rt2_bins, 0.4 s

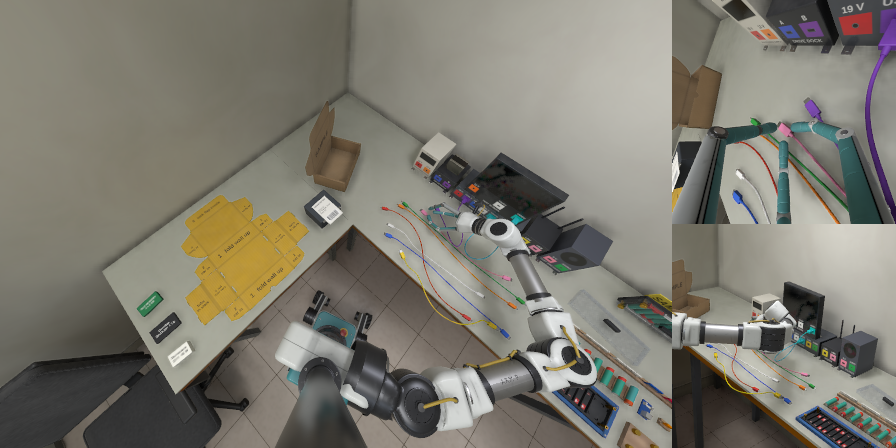R 708 -191 38, 35 63 -70, -33 -61 -72, 25, tips 0 -19 199, 16 9 199, -17 9 200. Base. Camera 162 14 931, 34 16 -93, 42 -91 -1

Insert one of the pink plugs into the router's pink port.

0 129 131 127 128 128 129 219 128 128 128 128 128 128 128 128 128 128 128 128
